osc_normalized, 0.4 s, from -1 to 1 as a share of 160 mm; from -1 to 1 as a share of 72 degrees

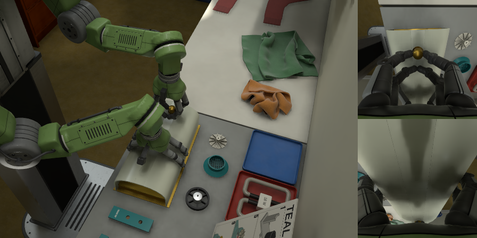R 364 31 825, 0 24 -97, -100 -1 0, 126, tips 19 -85 139, 18 84 139, -18 82 141, -18 -83 140. L 360 143 888, 0 0 -100, 100 -4 0, 17, tips 19 17 147, 18 -16 147, -18 -7 143, -18 7 143. Base. Camera 612 -515 1704, -20 60 -77, 94 34 2

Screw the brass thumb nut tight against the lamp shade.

[0.000, 0.000, 0.000, 0.000, 0.000, 0.000, -1.00, 0.000, 0.000, 0.000, 0.000, 0.000, 0.000, 0.000, 0.000, 0.000, 0.000, 0.000, 0.000, -0.076, 0.043, 0.005, -0.003, -0.001, -0.673, 0.98, 0.001, -0.015, -0.012, -0.006, 0.015, -0.008, 0.000, 0.022, -0.008, 0.000, -0.016, -0.007, 0.000, 0.000, 0.000]
